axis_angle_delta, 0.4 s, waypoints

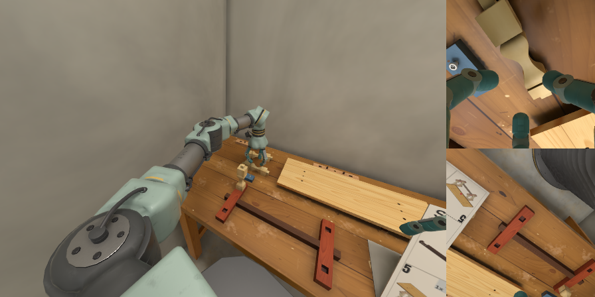R 352 -136 326, 0 0 -100, -37 93 0, 142, tips 0 -82 147, 71 41 147, -71 41 147. L 645 360 86, 2 -11 -99, 98 21 0, 48, tips 0 32 147, 28 -16 147, -28 -16 147. Base. Head 45 35. Camera 89 63 582, 58 58 -57, 70 -71 0

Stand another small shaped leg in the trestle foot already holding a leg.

right position: 0.0 0.0 0.0; index: 0.0 0.0 0.0; middle: 0.0 0.0 0.0
left position: -0.2 0.0 -6.5; rotation: 0.71 -0.69 0.09 0.4; gripper: 4.8; thumb: 0.0 0.0 0.0; index: 0.0 0.0 0.0; middle: -0.1 0.0 -0.1
base: 0.0 0.0 0.0
